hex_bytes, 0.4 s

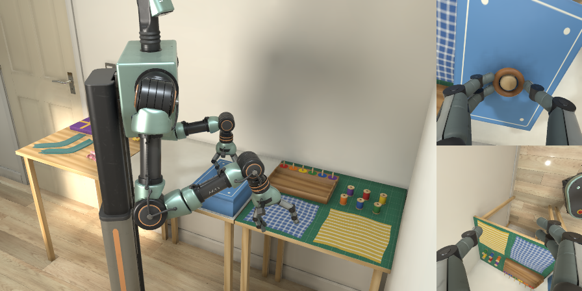R 192 786 1041, 42 91 4, -88 40 26, 92, tips 0 -55 146, 12 54 147, -12 54 147. L 33 891 1556, 0 100 0, -97 0 24, 48, tips 0 32 145, 12 -32 146, -12 -33 146. Base. Camera 1819, 0 44 90, 100 0 0

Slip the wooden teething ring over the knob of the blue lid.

8008008008008008004538008008008008008008008008008047FF868800800800BD4800800800800800800800800800800800800
